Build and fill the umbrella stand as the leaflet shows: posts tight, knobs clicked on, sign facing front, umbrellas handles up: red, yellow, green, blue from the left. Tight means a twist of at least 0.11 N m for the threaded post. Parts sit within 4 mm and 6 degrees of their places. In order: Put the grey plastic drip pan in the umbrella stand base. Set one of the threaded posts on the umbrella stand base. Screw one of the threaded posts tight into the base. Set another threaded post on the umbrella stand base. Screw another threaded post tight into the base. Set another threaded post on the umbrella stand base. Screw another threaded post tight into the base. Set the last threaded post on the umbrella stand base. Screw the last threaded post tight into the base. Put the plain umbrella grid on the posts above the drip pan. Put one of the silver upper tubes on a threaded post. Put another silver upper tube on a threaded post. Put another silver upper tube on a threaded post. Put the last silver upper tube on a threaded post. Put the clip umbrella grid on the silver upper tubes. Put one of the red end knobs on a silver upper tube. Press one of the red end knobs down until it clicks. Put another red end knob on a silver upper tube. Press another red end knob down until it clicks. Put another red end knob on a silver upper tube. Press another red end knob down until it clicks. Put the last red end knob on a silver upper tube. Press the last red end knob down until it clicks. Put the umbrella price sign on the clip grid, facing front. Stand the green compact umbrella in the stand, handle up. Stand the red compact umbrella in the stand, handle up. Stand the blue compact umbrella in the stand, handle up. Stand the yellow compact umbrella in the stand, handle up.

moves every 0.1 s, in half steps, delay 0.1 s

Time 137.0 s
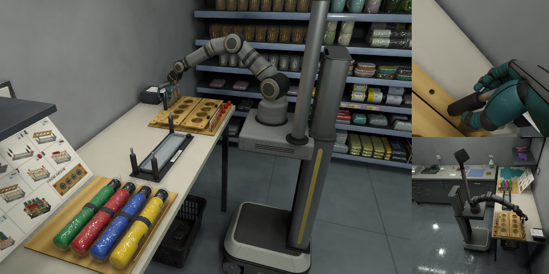C530 R435646606500600500405500531034t512516604i518563605m503563605e526566572

Rt501502500i500498500m500498500
Rt501507500i500492500m500492500
Rt500511500i500489500m500489500
Rt500503500i500498500m501500500
Rt501512497i499493498m500497499
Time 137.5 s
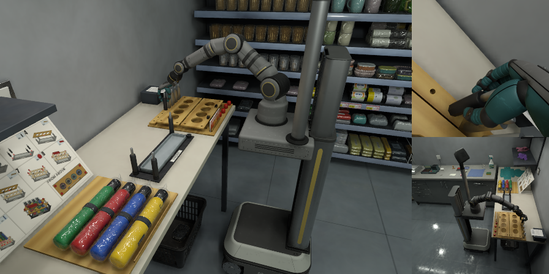C530 R435647606500600500405500531019t513523604i518555605m503555605e525567572

Rt502520493i499488495m500495497
Rt502522492i499485495m500492498
Ri499484495m501493498
Rt502521492m501493498
Rt503522491i500483494m501492497
